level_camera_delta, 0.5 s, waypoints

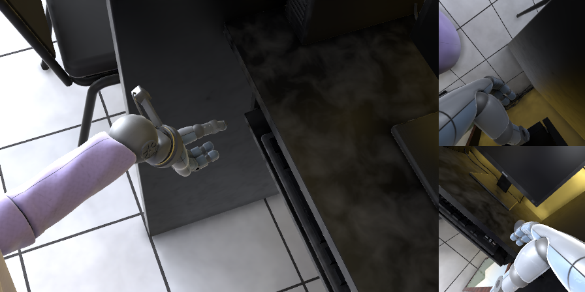R 175 732 122, 0 100 0, 93 0 36, 83, tips 17 -11 104, 26 92 107, 7 92 107. L 17 928 554, 84 26 47, 23 -97 13, 55, tips 17 -4 105, 26 -75 107, 7 -75 107. Camera 918, 2 86 50, 100 -3 0

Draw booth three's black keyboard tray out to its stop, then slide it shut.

R500500501 L467501488500501500501t500500500i500499500m500500500
